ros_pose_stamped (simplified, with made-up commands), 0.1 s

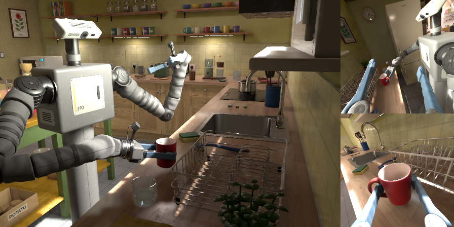R 520 11 78, 49 83 -26, 86 -50 0, 75. L 278 310 379, 10 -99 -7, -91 -6 -41, 124. Camera 1104 -815 492, -55 80 -25, 83 56 -1
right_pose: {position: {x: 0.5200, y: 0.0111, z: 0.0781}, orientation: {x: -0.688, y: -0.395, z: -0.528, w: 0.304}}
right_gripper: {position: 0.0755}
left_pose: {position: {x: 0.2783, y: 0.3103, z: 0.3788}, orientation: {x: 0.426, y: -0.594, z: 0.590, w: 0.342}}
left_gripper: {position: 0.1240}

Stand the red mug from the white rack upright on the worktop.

right_pose: {position: {x: 0.5200, y: 0.0111, z: 0.0661}, orientation: {x: -0.688, y: -0.394, z: -0.528, w: 0.304}}
right_gripper: {position: 0.0656}
left_pose: {position: {x: 0.2782, y: 0.3103, z: 0.3788}, orientation: {x: 0.426, y: -0.594, z: 0.590, w: 0.342}}
